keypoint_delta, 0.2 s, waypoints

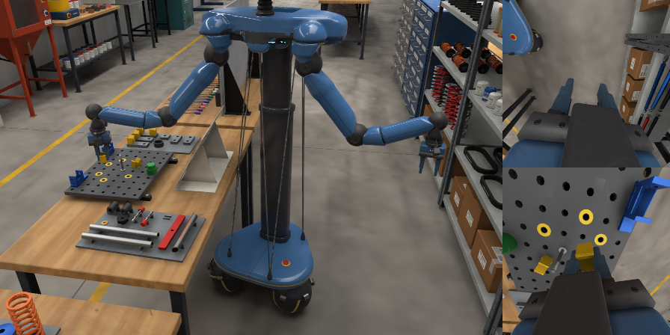R -703 900 1763, 0 100 0, -98 0 -18, 28. L 727 880 1554, 1 100 0, 91 -1 -42, 47. Base. Camera 1028, -1 48 88, 100 2 0

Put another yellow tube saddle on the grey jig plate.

R504500499489500496511500500 L502500498497501502497499502 B501500500
